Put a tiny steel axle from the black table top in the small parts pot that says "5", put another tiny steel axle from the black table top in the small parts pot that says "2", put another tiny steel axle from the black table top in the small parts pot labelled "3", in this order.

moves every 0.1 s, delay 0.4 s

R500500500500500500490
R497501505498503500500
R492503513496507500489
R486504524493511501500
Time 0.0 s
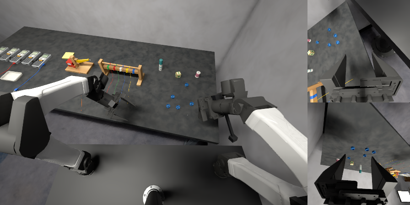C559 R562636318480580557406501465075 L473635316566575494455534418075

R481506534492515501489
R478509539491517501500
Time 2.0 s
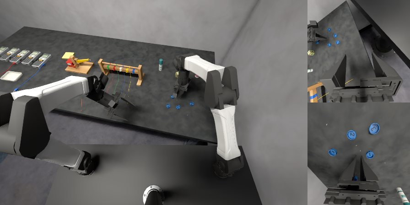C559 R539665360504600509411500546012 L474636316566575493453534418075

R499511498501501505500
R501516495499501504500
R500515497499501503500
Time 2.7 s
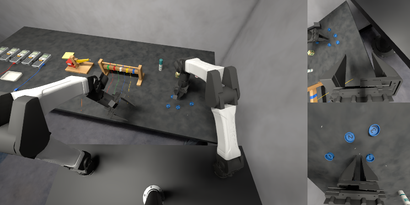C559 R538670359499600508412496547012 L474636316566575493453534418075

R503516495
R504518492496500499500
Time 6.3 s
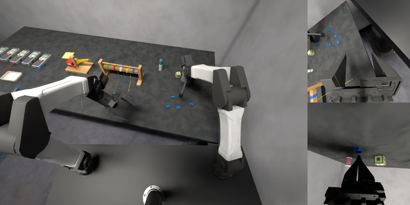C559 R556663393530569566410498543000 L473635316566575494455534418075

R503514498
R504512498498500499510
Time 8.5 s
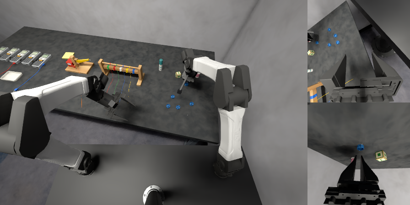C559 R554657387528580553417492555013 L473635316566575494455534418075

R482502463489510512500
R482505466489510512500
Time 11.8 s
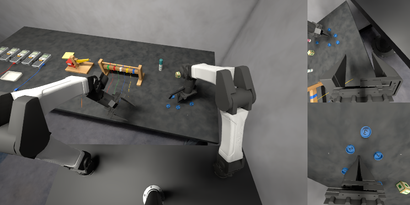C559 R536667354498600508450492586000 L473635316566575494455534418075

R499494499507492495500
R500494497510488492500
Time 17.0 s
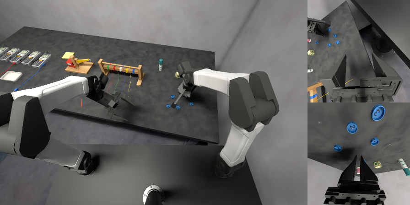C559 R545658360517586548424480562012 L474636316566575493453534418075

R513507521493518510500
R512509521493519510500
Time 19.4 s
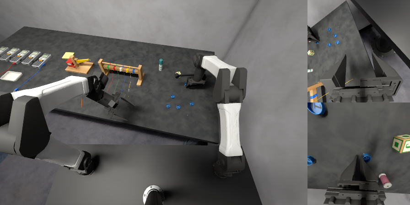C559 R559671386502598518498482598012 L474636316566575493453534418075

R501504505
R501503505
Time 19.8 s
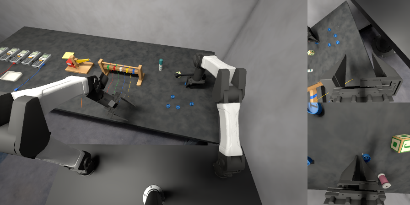C559 R556671389501598519497481598012 L473635316566575494455534418075

R501505504
R501505504500500500500
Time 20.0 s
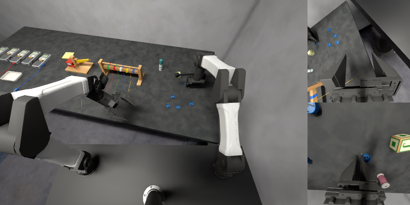C559 R557671390501598520497480598012 L473635316566575494455534418075

R501505504
R501505504
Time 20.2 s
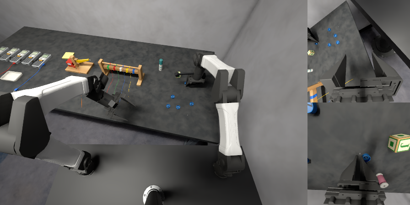C559 R559671389502598520498480598012 L474636316566575493453534418075

R498504501498501500500
R496502498496502501500
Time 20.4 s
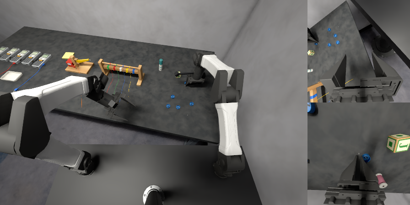C559 R556670392501598520496480598012 L473635316566575494455534418075

R494501495495504501500
R492502494495503501500
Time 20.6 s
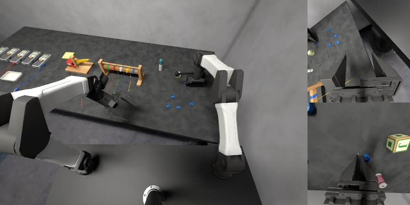C559 R559671391502598520498480598012 L474636316566575493453534418075

R493503495
hold
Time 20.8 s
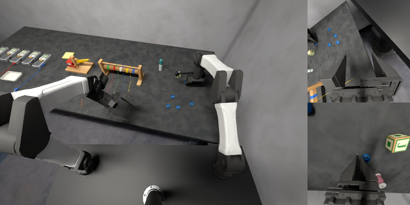C559 R558671391502598520498480598012 L474636316566575493453534418075

hold
hold
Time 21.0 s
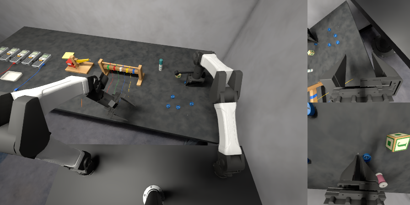C559 R555670392501598517499483598012 L473635316566575494455534418075

R495508499497502501500
R494509499495503501500
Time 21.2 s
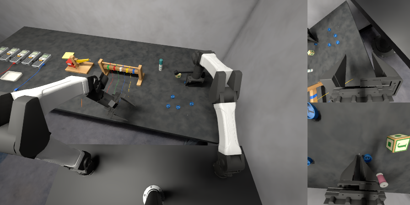C559 R557670389501599516501484599012 L474636316566575493453534418075

R494510499495504501500
R496510499495504501500
R497510498
R497511498497501501500
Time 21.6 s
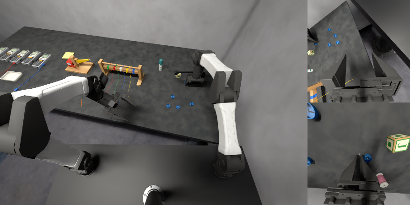C559 R554669391501599516501484599012 L473635316566575494455534418075

R497512497
R497515496
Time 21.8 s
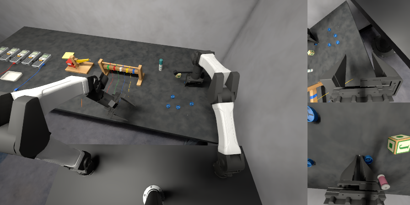C559 R553671391501599513503487599012 L473635316566575494455534418075

R499522491495500500500
R500529485492500499500
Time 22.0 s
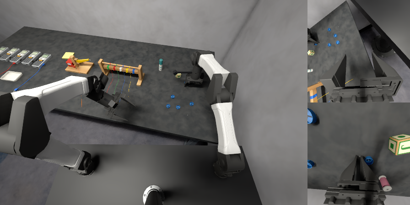C559 R553671391501599511505489599012 L473635316566575494455534418075

R500530484
hold
R500529484492500499500
hold
R500529484492500499489
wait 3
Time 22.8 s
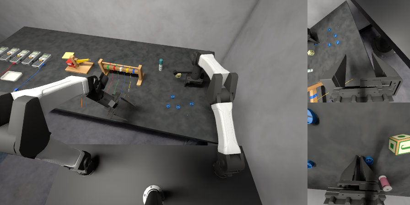C559 R554672391502599511505489599012 L473635316566575494455534418075

R501525490495500499500
R501506498500500500500
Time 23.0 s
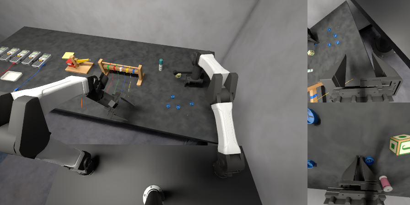C559 R553672390501600510505490599000 L473635316566575494455534418075

R500487505505499500500
R500477504506498499500
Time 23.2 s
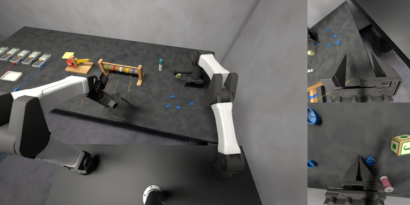C559 R553672390501600510505490599000 L473635316566575494455534418075

R500472501507497498500
R501472502
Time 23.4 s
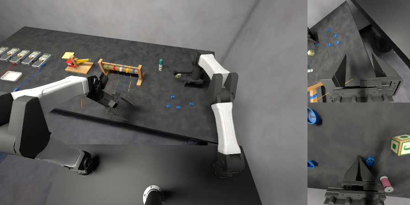C559 R554672390501600510505490599000 L473635316566575494455534418075

R500475505
hold
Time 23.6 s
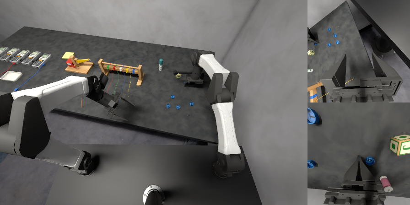C559 R554671391501599511504489599000 L473635316566575494455534418075

hold
R497490501503495498500
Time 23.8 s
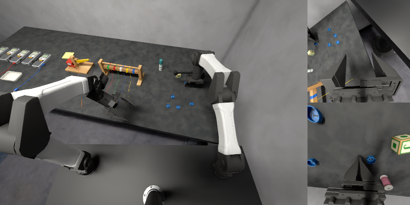C559 R554669389502599512503488599000 L473635316566575494455534418075

R495486498504492496500
R493485496505489494500
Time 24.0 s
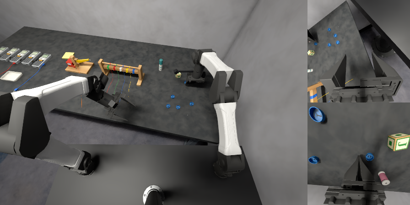C559 R557666388502599514504485599000 L474636316566575493453534418075

R492485493506488494500
R491485491507487493500
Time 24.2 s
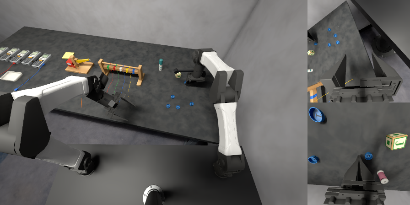C559 R554665390502599515502485599000 L473635316566575494455534418075

R490486489507486493500
R487486487508484492500
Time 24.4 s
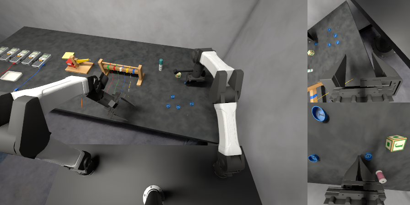C559 R553664389503599516496484599000 L473635316566575494455534418075

R485488484508482491500
R483489482508481491500
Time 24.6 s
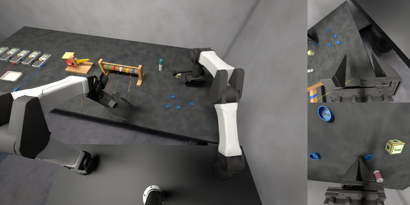C559 R554664386506598519490482598000 L474636316566575493453534418075

R483490480508481491500
R482491479508481491500
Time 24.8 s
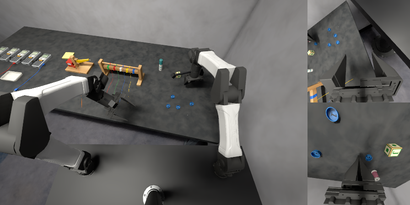C559 R552662383509597523480480596000 L474636316566575493453534418075

R482492479508480490500
R482493479508480490500
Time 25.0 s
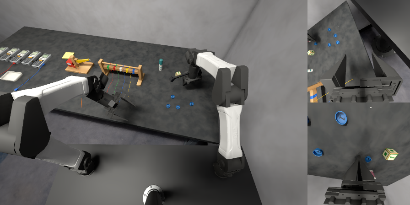C559 R547660381511596527467478592000 L473635316566575494455534418075

R482495478508480490500
R483496477508481491500
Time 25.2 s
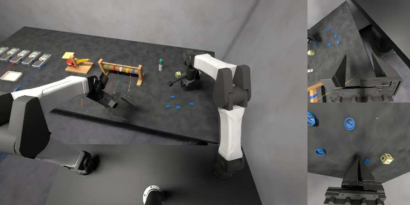C559 R546660376513594532456476587000 L474636316566575493453534418075

R482495478508481491500
R482494479509480491500
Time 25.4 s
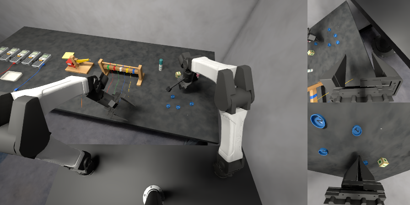C559 R542660372514592538444476579000 L474636316566575493453534418075

R481495480509480491500
R482496479509480491500
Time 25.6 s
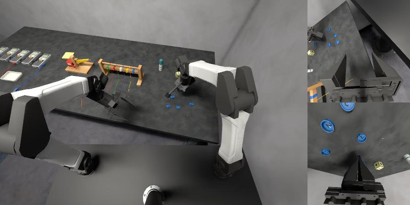C559 R536659369514589543432477570000 L473635316566575494455534418075

R482498478508481491500
R482499479508481491500
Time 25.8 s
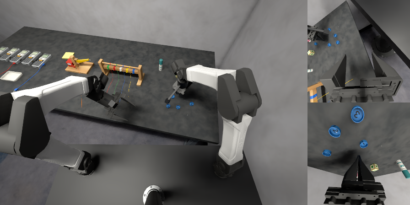C559 R533659365513587548423479560000 L473635316566575494455534418075

R482500480508480491500
R483501481509480491500
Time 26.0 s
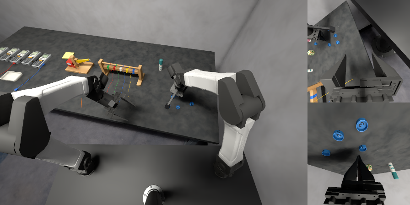C559 R529659361512584553415481549000 L473635316566575494455534418075

R486504482508481491500
R491508487506485492500
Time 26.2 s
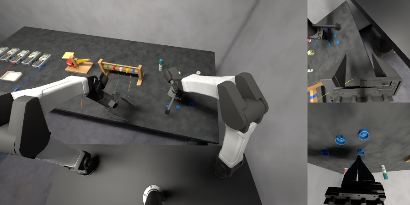C559 R526659356509581558409484537000 L473635316566575494455534418075

R496511493504489494500
R498507497503493496500
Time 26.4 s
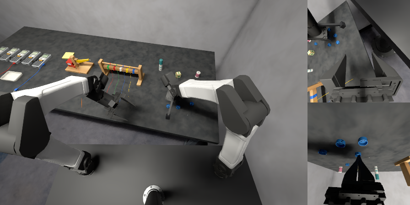C559 R524661351507578562404488526000 L474636316566575493453534418075

hold
hold
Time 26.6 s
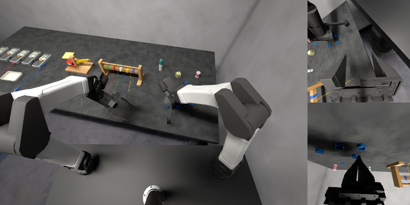C559 R520662349503575566401493513000 L473635316566575494455534418075

hold
R500507496500500499500
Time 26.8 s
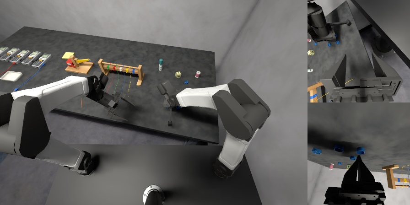C559 R519664348501574568400496507000 L473635316566575494455534418075

R498510495
R499512496499501499500
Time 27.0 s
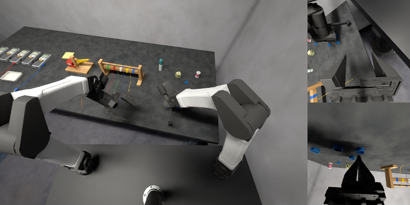C559 R521665347502573568400496507000 L474636316566575493453534418075

R501512498
R502511499
R501508499500500500510
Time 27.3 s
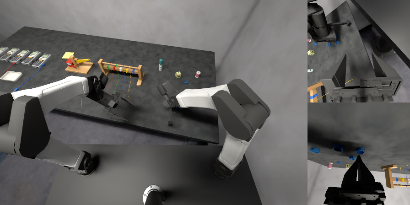C559 R519664348501573568400496505000 L473635316566575494455534418075

R501506498500500499507
hold
